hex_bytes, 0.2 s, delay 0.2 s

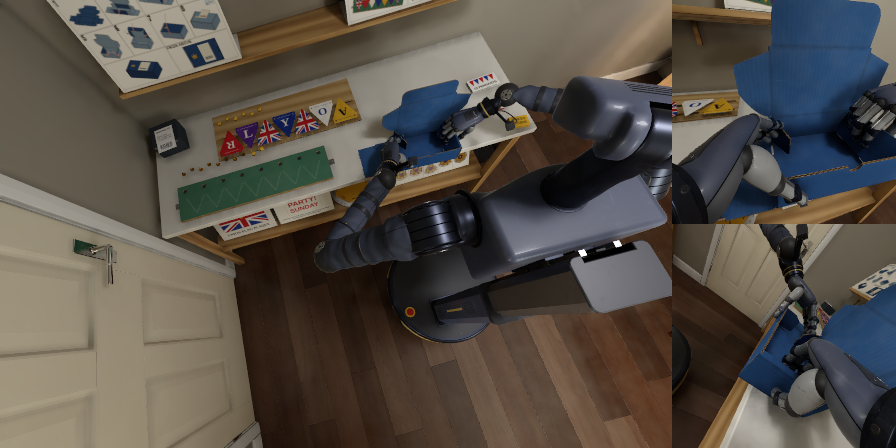R 338 1015 660, -22 97 -5, -94 -22 -24, 28, tips 16 27 123, 21 70 125, 4 71 124, -12 68 122, -28 69 109. L 160 1003 609, 57 74 35, 30 20 -93, 96, tips 15 10 124, 24 -110 123, 4 -102 125, -12 -97 121, -28 -98 106. Base. Camera 1806, -10 94 32, 99 10 0

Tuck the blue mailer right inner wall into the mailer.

8027F482B800800800B4A7F47A881880083080F80080E80D80083F8047FF8378008008008008008008001E1800800800800800800800800800800800800800800800800800800
